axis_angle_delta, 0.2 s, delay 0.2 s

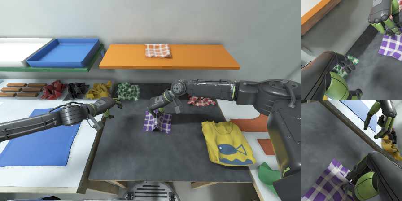R 460 -14 73, 0 1 -100, -3 100 1, 0, tips 16 29 124, 22 44 124, 3 43 123, -10 43 56, -22 42 51. L 457 192 110, 26 -16 -95, -81 50 -31, 46, tips 15 -17 124, 24 -77 125, 6 -77 125, -10 -40 66, -22 -39 60. Base. Camera 102 3 611, 66 1 -75, 2 -100 0

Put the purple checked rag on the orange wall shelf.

right position: 0.0 -0.2 1.3; rotation: 0.12 0.10 -0.99 1.5; thumb: 0.0 1.8 -0.5; index: -0.2 -0.6 -0.3; middle: 0.2 -0.5 -0.3; ring: 0.0 0.0 0.0; little: 0.0 0.0 0.0
left position: 0.0 0.0 0.0; gripper: 4.6; thumb: 0.0 0.0 0.0; index: 0.0 0.0 0.0; middle: 0.0 0.1 -0.1; ring: 0.0 0.0 0.0; little: 0.0 0.0 0.0
base: 0.0 0.0 0.0
